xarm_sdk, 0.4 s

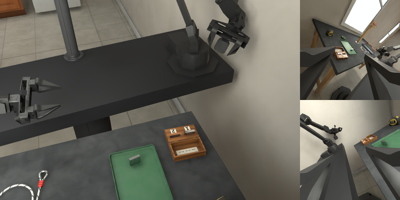R 254 -101 180, 17 98 -10, 95 -19 -27, 66. L 267 457 220, 65 -74 -16, -68 -66 31, 62. Camera 1028 -60 766, -72 24 -65, 35 94 -4
right.set_servo_cartesian([254.1, -101.2, 179.6, -111.4, -73.3, 11.0])
right.set_gripper_position(850)
left.set_servo_cartesian([266.6, 457.3, 219.7, 116.6, -69.4, 15.9])
left.set_gripper_position(798)

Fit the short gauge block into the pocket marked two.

left.set_servo_cartesian([293.1, 437.3, 203.8, 127.0, -65.8, -8.7])
left.set_gripper_position(686)
